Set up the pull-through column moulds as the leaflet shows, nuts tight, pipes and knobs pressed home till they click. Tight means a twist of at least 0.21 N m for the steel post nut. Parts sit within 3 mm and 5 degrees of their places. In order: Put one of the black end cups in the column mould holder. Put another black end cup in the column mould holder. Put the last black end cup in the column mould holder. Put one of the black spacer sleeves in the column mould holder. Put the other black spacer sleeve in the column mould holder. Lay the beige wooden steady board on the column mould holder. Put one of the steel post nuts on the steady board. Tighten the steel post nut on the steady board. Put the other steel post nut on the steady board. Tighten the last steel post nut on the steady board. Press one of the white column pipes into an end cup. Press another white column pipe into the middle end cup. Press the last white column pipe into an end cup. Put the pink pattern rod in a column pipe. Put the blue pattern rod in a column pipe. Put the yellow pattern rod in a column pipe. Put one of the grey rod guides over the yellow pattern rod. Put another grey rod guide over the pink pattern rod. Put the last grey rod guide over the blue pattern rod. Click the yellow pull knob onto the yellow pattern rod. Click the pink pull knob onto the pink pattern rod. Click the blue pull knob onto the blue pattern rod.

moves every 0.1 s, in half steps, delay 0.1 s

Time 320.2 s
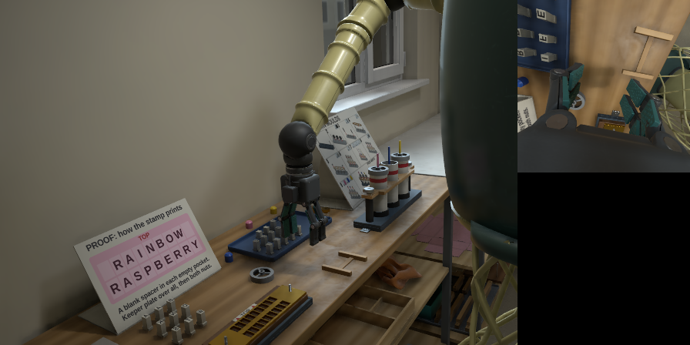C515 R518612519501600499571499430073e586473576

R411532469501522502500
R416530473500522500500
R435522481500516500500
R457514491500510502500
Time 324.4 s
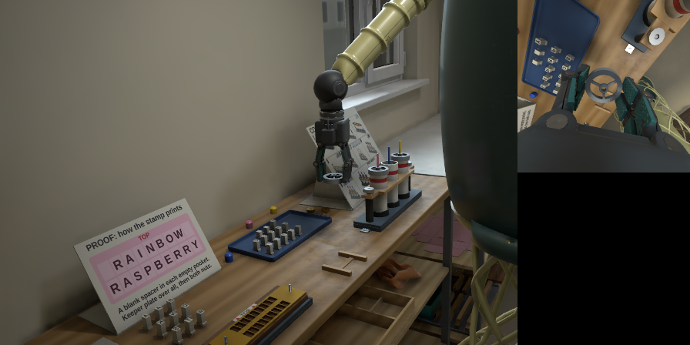C515 R548586560500600498592500460056e636455588

R571450563500478498500
R570452565500478498500e607492492
R574462568500478498500e606500490
R577476571500478498500
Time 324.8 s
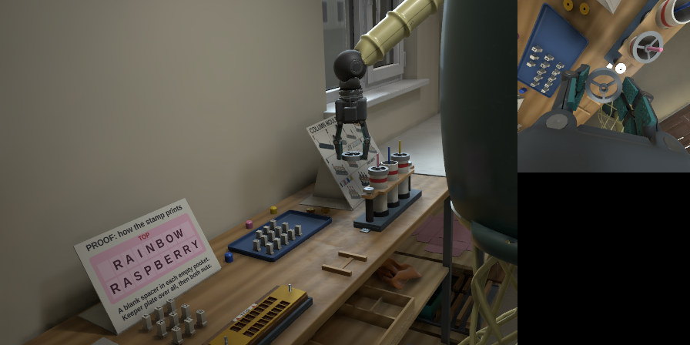C515 R563575574500600498597500476056e660451587

R578488573500476498500
R578496573500476498500
R575500571502476499500
R571502563502478499500
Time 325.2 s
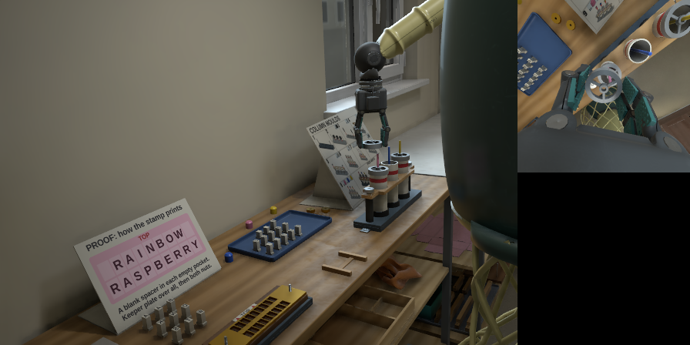C515 R578573588500600498600500492056e681453583

R560502554500482498500
R547506543500486498500
R533508531500490498500
R523506522500492500500
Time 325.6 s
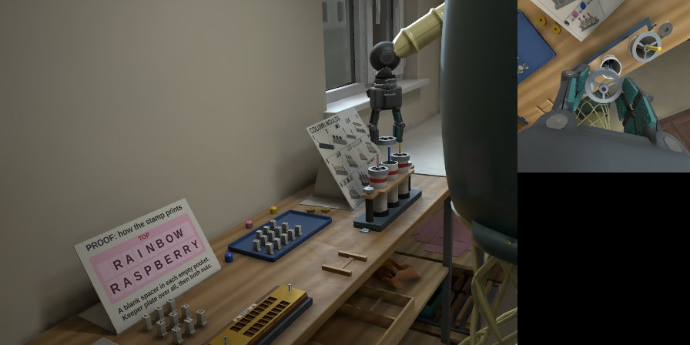C515 R592574600500600498600500507056e694457580

R515502514
R509502506502498499500
R503500503
hold
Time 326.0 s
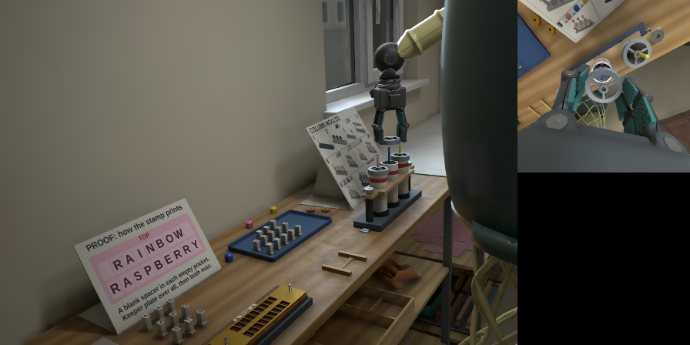C515 R595575603501600499599500510056e697459580

hold
hold
hold
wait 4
R499498498
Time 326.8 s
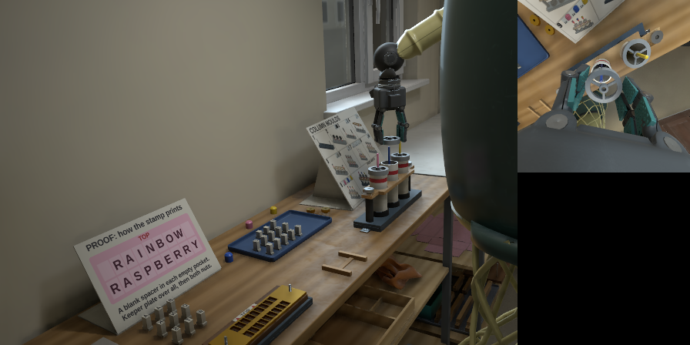C515 R595575603501600499599499510056e697459580

hold
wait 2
R495514497500500502500
R491526496
R492528498
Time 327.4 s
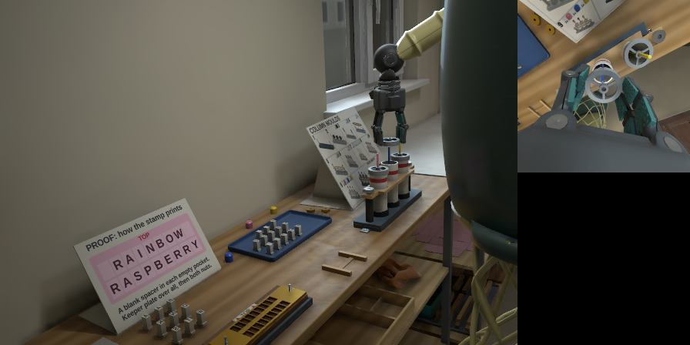C515 R595576603500600499599500510056e697459580

R496526499
R500534498
R501544496
R500544498500500502500
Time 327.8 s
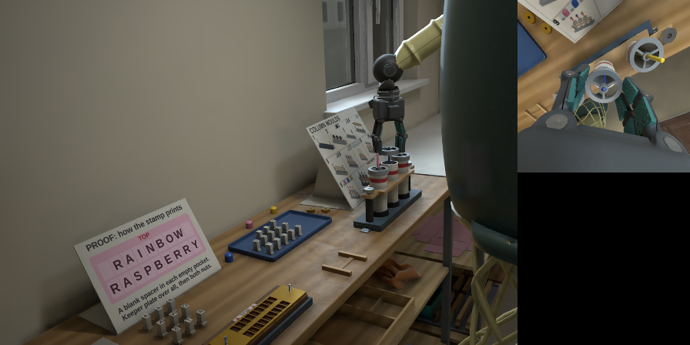C515 R594584603500600499599500510056e694461582

R500536498
R500528498
R500522498
R498512500
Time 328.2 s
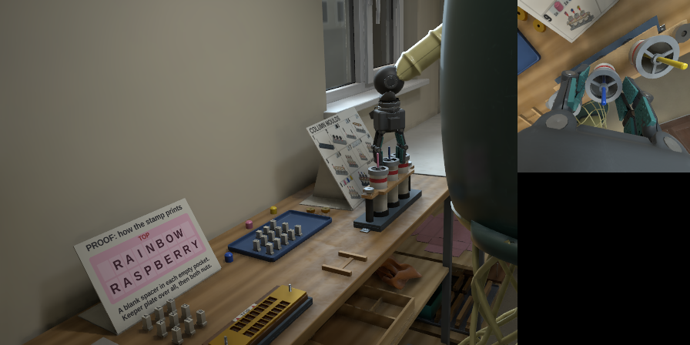C515 R594592603499600498599501510056e691464583

hold
Re502508500
R500502498
hold
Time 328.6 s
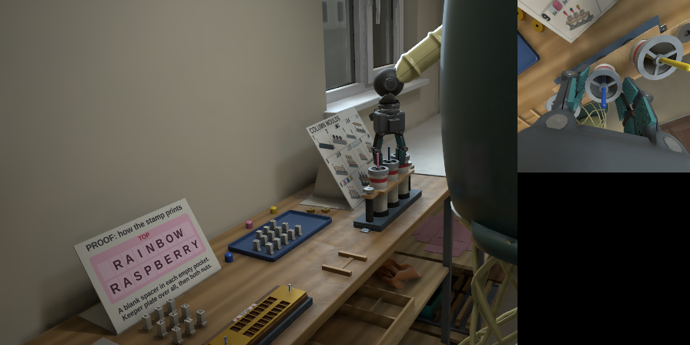C515 R594593603500600499600500510056e691465584

R498502500500500500512
R498502500
hold
hold
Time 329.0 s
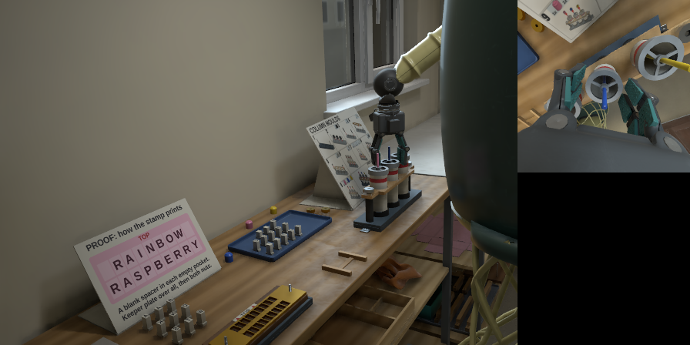C515 R594593603500600499599500510068e690465584

R500494498
R500470498
R498444500
R496424499
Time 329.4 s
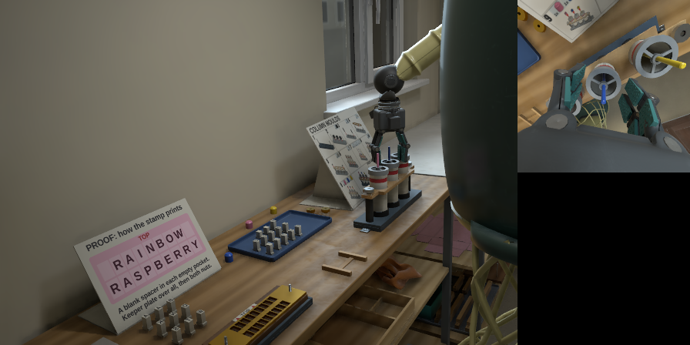C515 R594589603499600499599501510068e692465583

R489422493500496500500
R460440486500490500500
R428464482499482498495
R404488480499476498500
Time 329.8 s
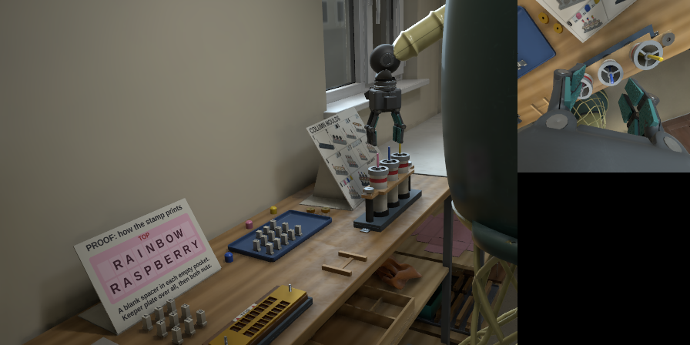C515 R591576601499600499599502514068e694459581

R395508482500474500490
R397528484500476500500
R403544490500476500496
R404554496500476502500
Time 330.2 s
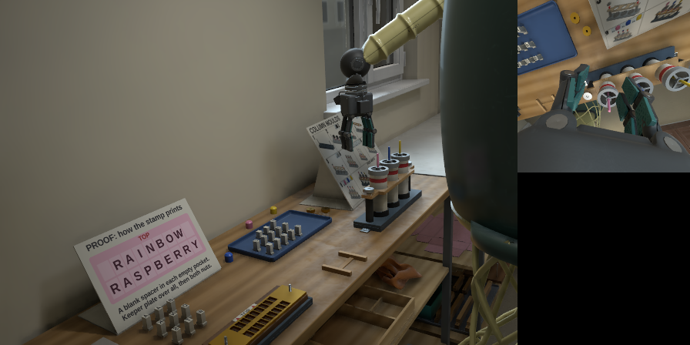C515 R567578597501600498594500533055e672456586

R404558503501476502496
R405556507501478502500
R408556512501478502496
R409556518501476502500
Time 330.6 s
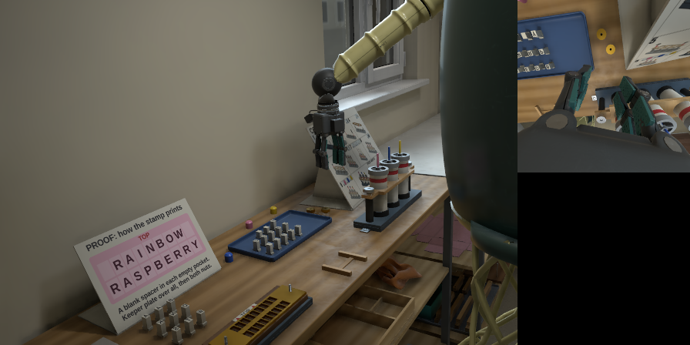C515 R547590598500600498587501549047e648463590

R410558523501476502496
R410556529502478500500
R413556534502478500500
R414556538501476502500
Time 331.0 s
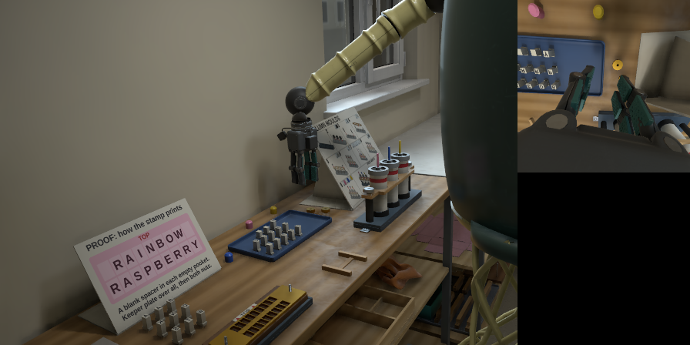C515 R527602604501600498577501563042e628475591

R417558541501476502500
R423556544501478502500
R429550544501480502500
R448538536502484500500
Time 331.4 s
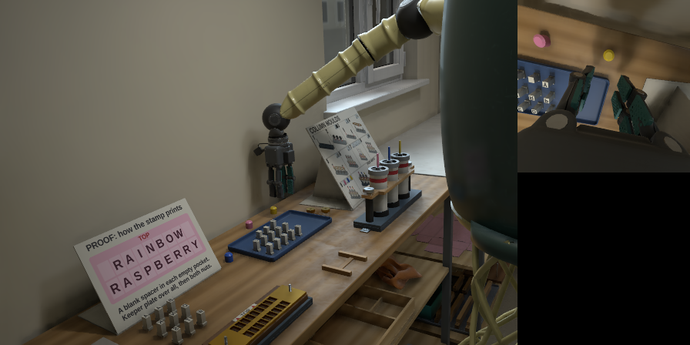C515 R510614612500600497565502576042e610491588

R465526524504490501500
R484514513
hold
hold
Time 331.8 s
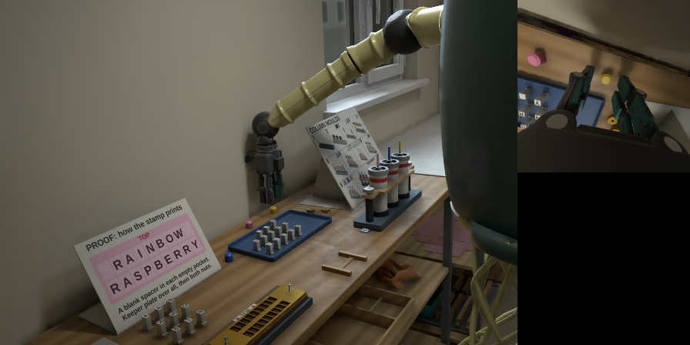C515 R503619617500600498561501580042e601500584

hold
hold
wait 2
R501498502
hold
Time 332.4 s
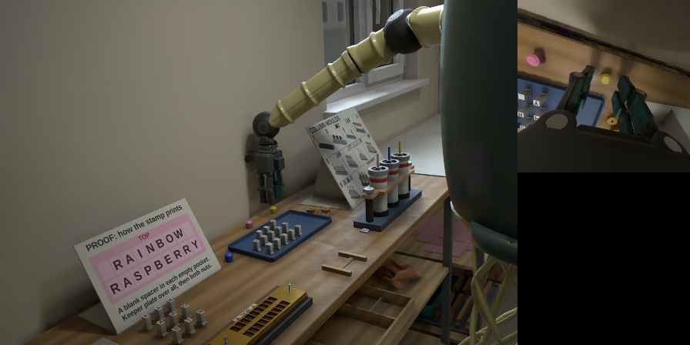C515 R503619617500600499561501580042e601499584

hold
hold
R501520502500498500497
R503540505500498500490
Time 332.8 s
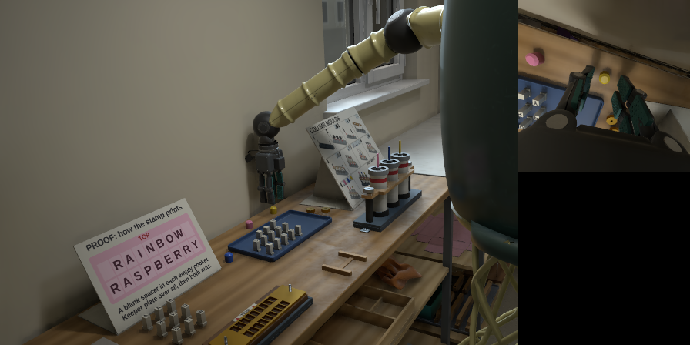C515 R503619617500600499561501580042e601499584

R503548503
R500538502
R499522498
R499506498
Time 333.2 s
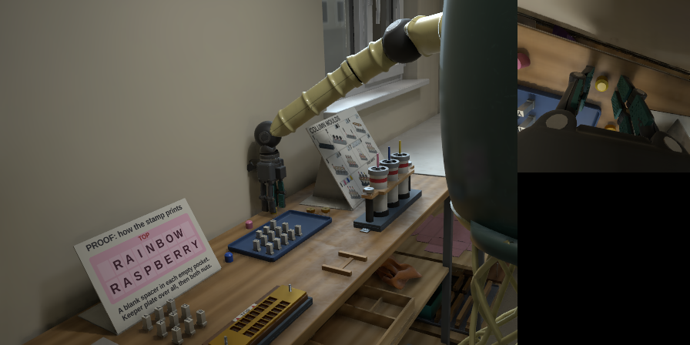C515 R504628618500600498560501580042e600506583

hold
R500500500500500500477
hold
hold
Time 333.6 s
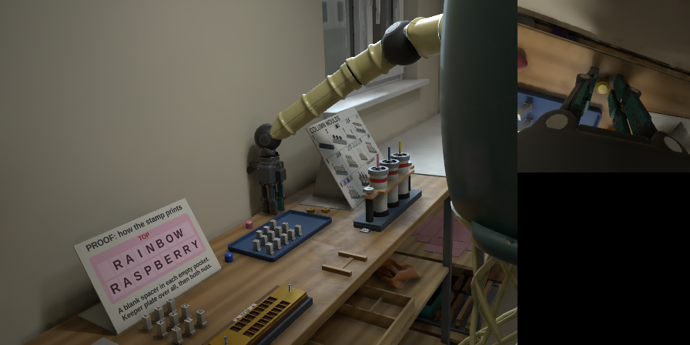C515 R504629618500600499560501580020e599507583

hold
hold
hold
R507474496500502500500
R517448492500504500500
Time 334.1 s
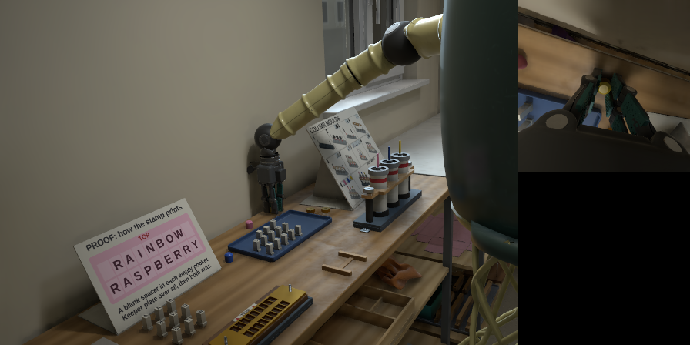C515 R504629618500600498560501580018e599507583

R534424488500508500500
R551418480498512500500
R557412479498514500500
R561412480499516498500e568418517
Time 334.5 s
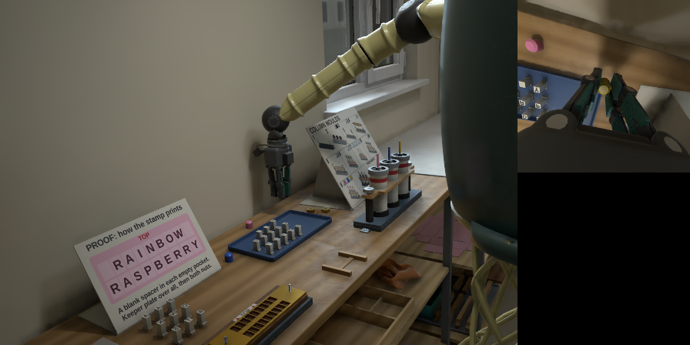C515 R512613614499600499565501576018e609494587

R561412480499516498500e565420512
R561412480498514500500e570426509
R564418483498514500500
R570432485499516498500
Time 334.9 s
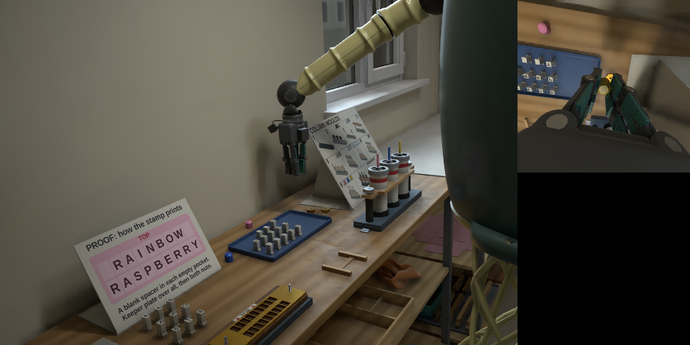C515 R525594611499600500573501568018e625476590

R584454486499520498500
R598470488498524500500
R605480492498526500500
R608484496499526498500
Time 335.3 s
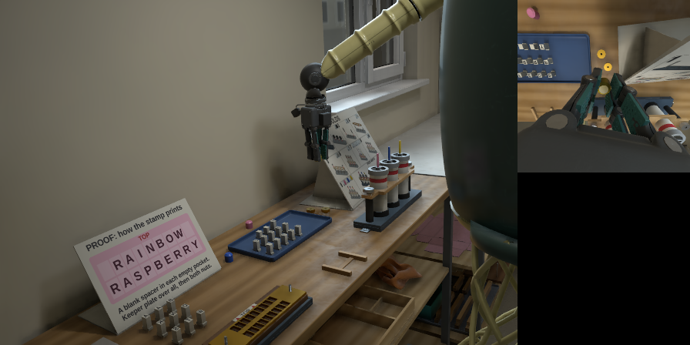C515 R544585608499600500583501556018e644466591

R607484502499524498500
R607484509499524498500
R608484515498526500500
R607484519498526500500
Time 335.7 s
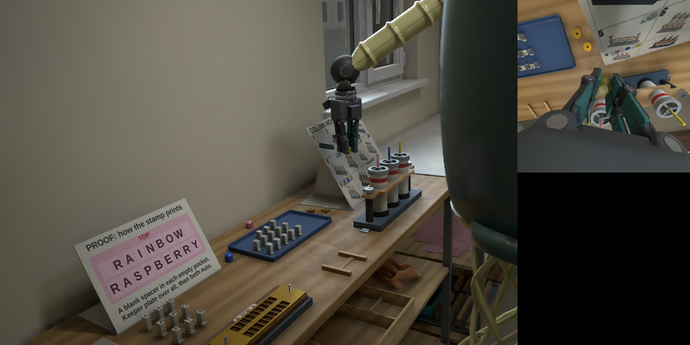C515 R567581609499600499592501540018e666462589

R605484526499526498500
R602484530499524498500
R597484533499524498500
R590484535500522498500
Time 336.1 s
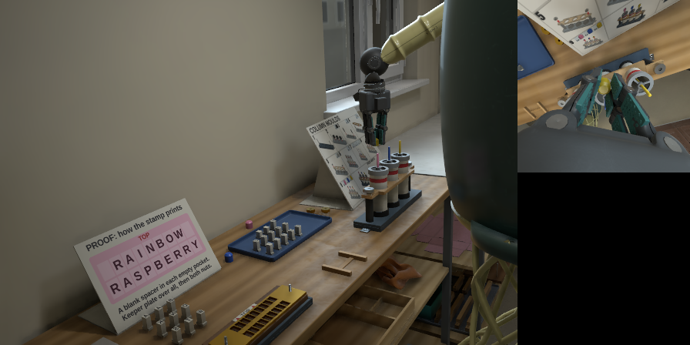C515 R589578615499600498598501522018e687462584

R574488533500520498500
R559490527500516498500
R542492521500510498500
R529494516500508498500
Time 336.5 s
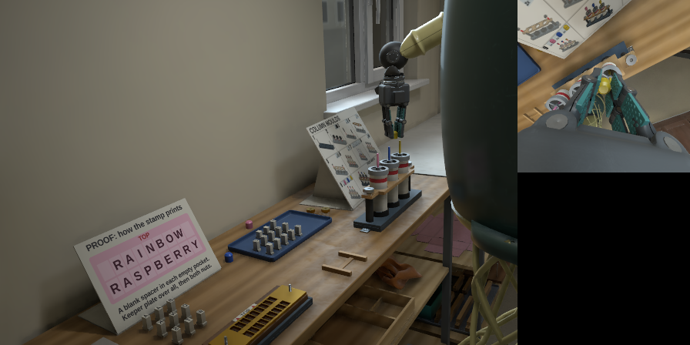C515 R604575622499600499600501509018e702464579

R518496509
R509496506500502500500
R503498503500502500500
R500498500
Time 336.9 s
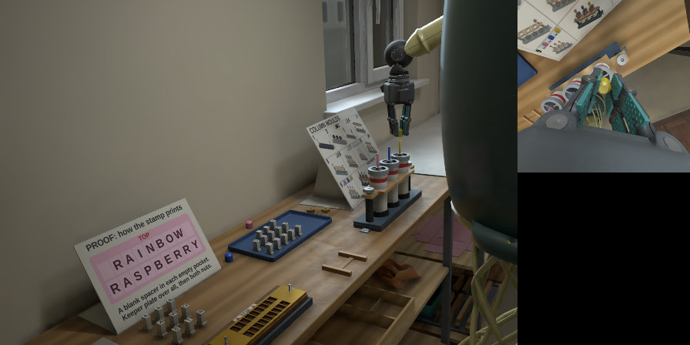C515 R608574624500600499600500506018e705464577

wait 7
R499498498
hold
hold
hold
R496506483
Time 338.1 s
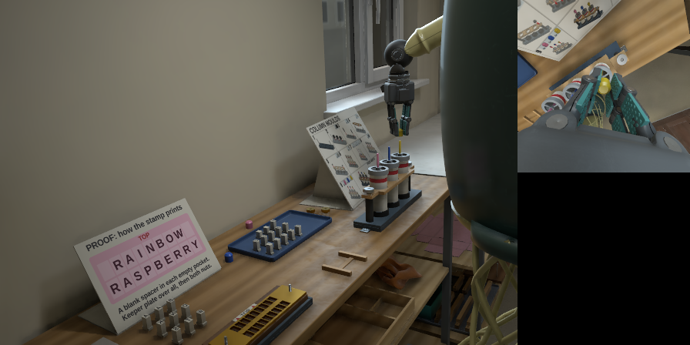C515 R608574624500600499600500505018e705464577

R493514471502500500500
R495516478
R498514491
R500518498
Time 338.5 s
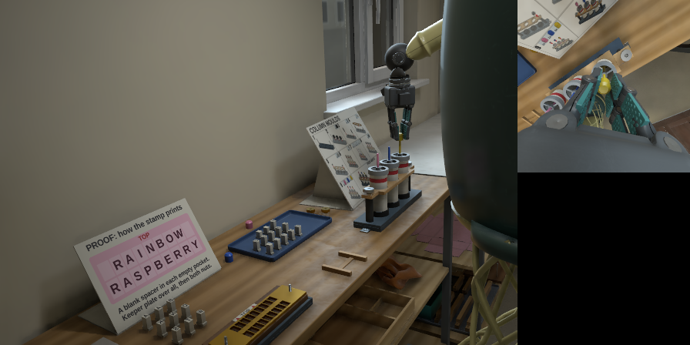C515 R607577620500600500600500505018e706465577

R500522500
R499522498
R500522498
R500524498
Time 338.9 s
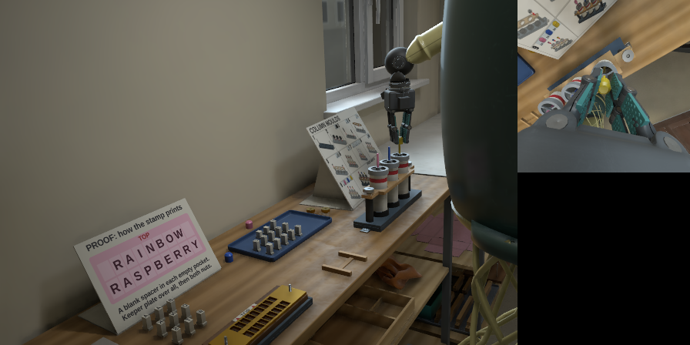C515 R607580620500600500600500505018e705465578

hold
hold
hold
R504506499
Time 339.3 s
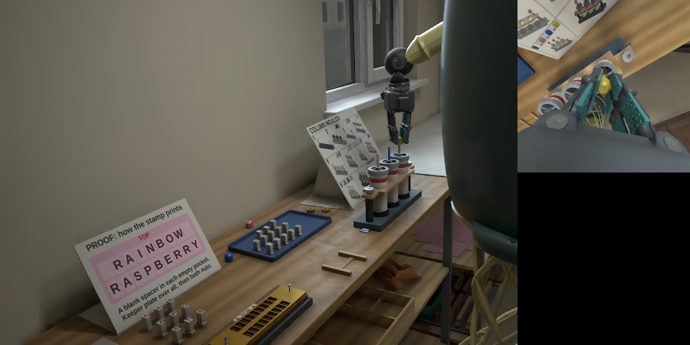C515 R606580620500600500600500505018e704465578

R502490499
R500472500
R500454500
R499454496
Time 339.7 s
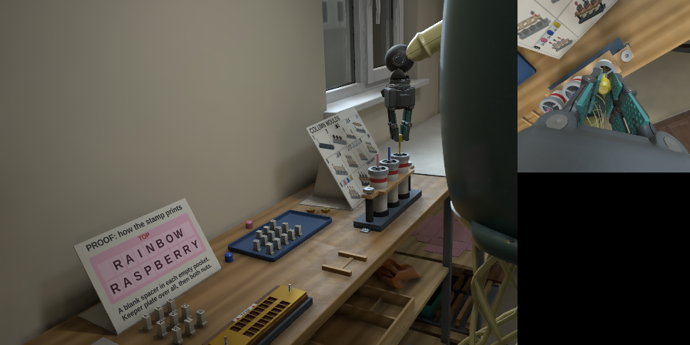C515 R607576620499600499600501505018e706465577

R499464496500500500500
R498482500
hold
hold
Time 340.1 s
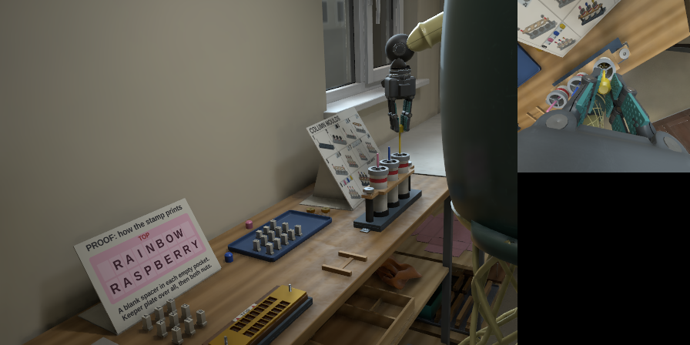C515 R607570620499600499600501505018e708463576

hold
hold
hold
hold
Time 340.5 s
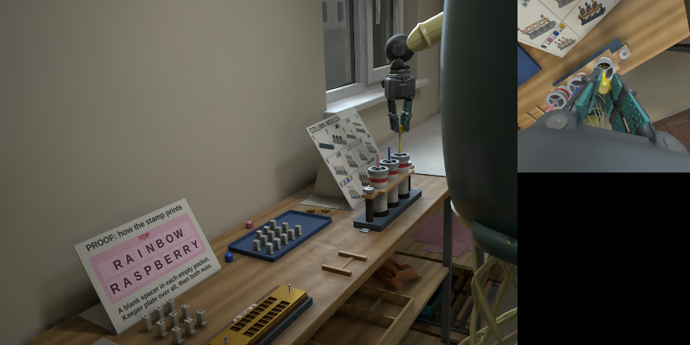C515 R607570620499600499600501505018e708463576

R500520500
R498540500
R498544500
R498534500
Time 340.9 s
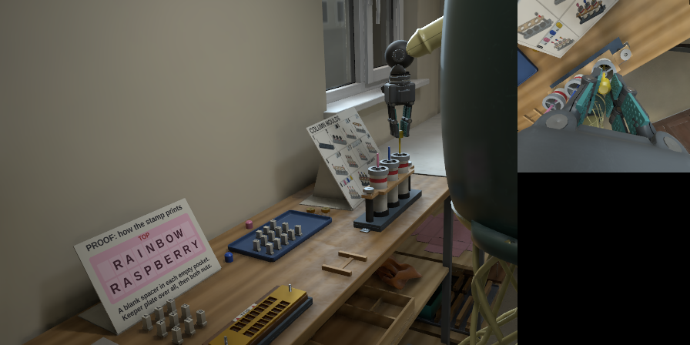C515 R607575620500600499600501505018e706464577

R500520498
R500508498500500500512
hold
hold
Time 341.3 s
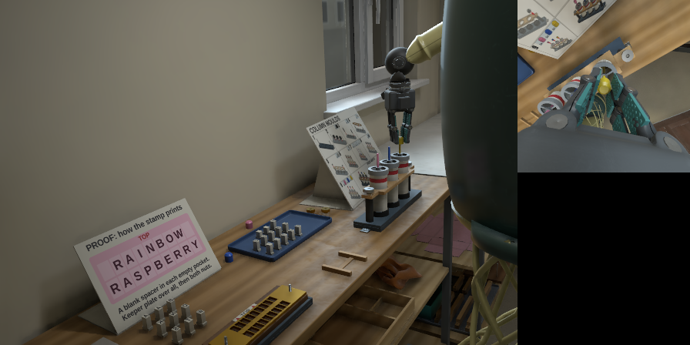C515 R607580620500600499600501505027e705465578

hold
R499496498
R499476498
R491456496500498500500
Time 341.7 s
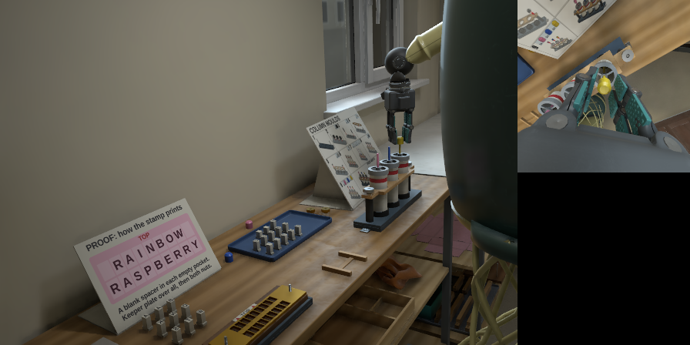C515 R607579620500600499600500505030e705465578

R464454489500494500500
R434466483500488500500
R410486479500484500500
R401506477500482500503
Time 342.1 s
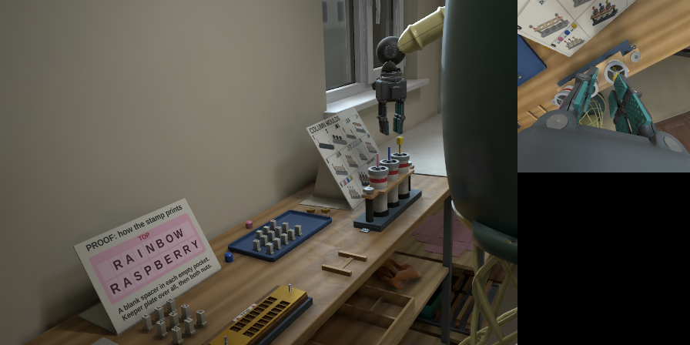C515 R597571618499600499599501511030e701461579

R399522474500482500500
R403532475502482500500
R405538476502482500500
R403538475500482502500
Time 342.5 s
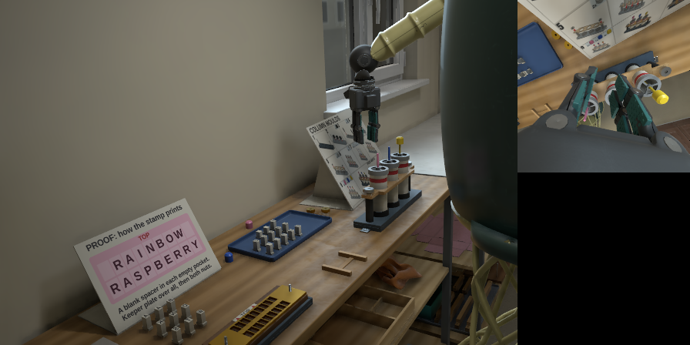C515 R576576612500600499597500525033e680458585

R403538477500482502500
R405538478501482502500
R407538476502482500503
R405538476500482500500
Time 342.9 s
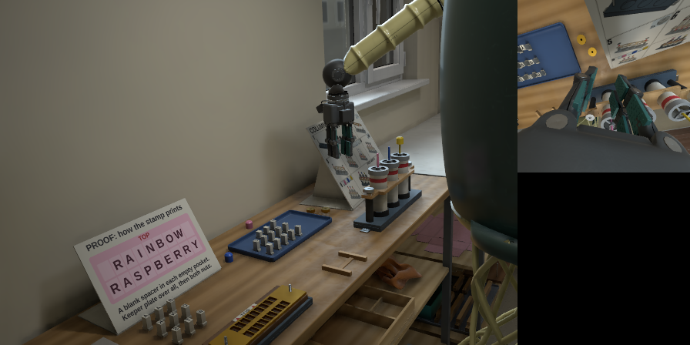C515 R556585607500600499593500538033e658462590

R403540477500482502500
R405540478501482502500
R406540478501484502500
R409542477502484500503
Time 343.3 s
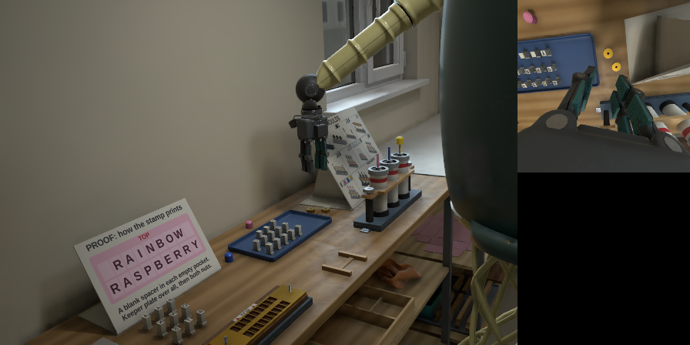C515 R535594602500600499587500550036e637468591

R409544477502482500500
R408546479502482500500
R408544479500484502500
R406544478500484502500
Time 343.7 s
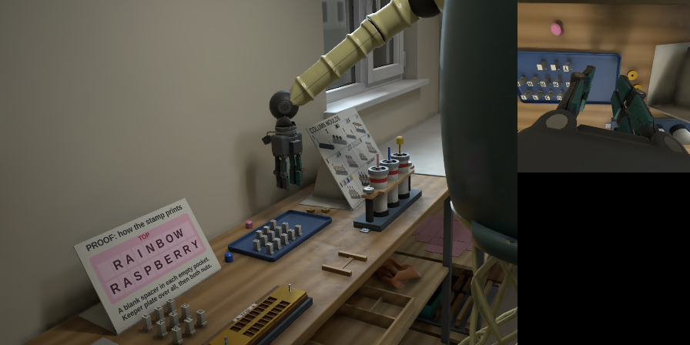C515 R515603598500600499580500560039e617477589

R408544479502482500500
R408544479502482500500
R412542480501484502500
R420538482501486502500
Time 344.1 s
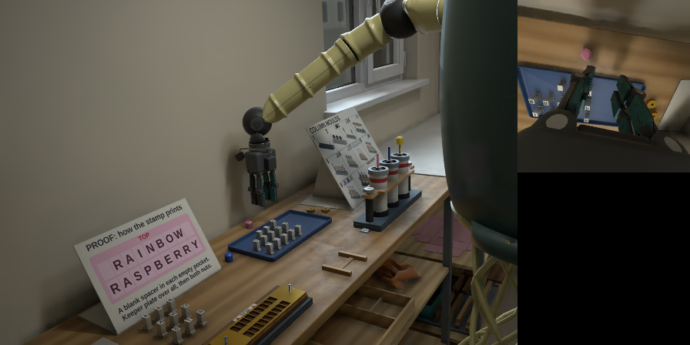C515 R495613593501600498571501570039e598489583

R441530487502488500500
R461522492502492500500
R482512499
hold
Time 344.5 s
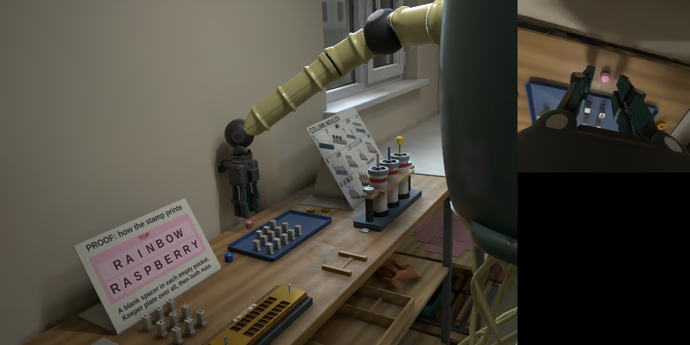C515 R483619590501600499566501575039e586498577

hold
R500498500
hold
hold
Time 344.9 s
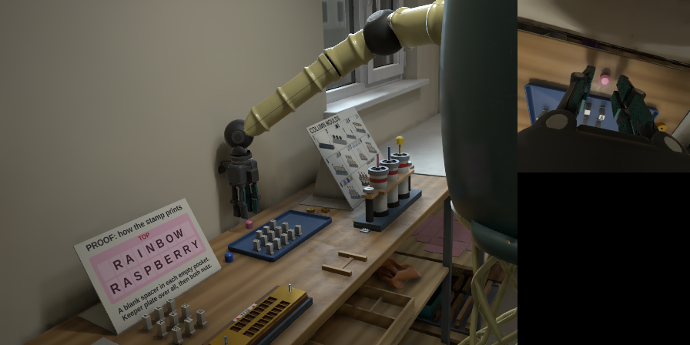C515 R483619590500600499566501575039e585499577

hold
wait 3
R502500500
hold
hold
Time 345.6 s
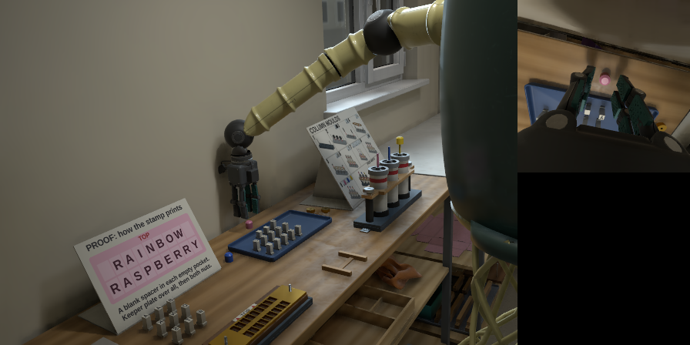C515 R483619590500600499566501575039e585499577

hold
R504520501
R508538502500500500492
R506548501
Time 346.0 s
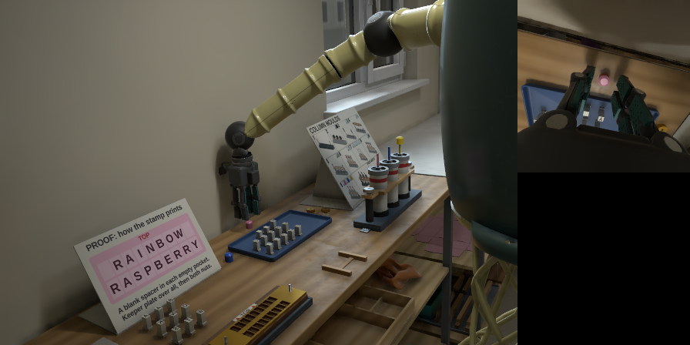C515 R484621590500600499566501575039e585500577

R502540500
R500522498
hold
hold
